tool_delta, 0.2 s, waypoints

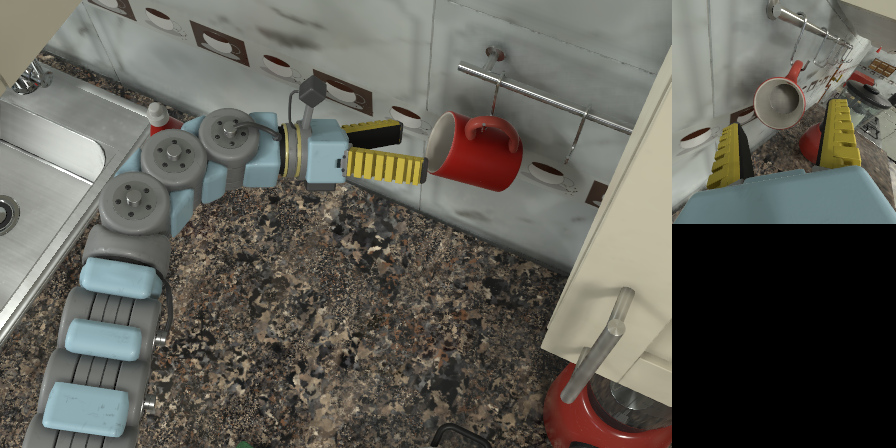R 45 880 539, 97 22 10, 21 -57 -79, 92. Base. Camera 2144, -5 89 45, 100 5 0

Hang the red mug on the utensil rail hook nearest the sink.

R491510469499500500500 B500500500
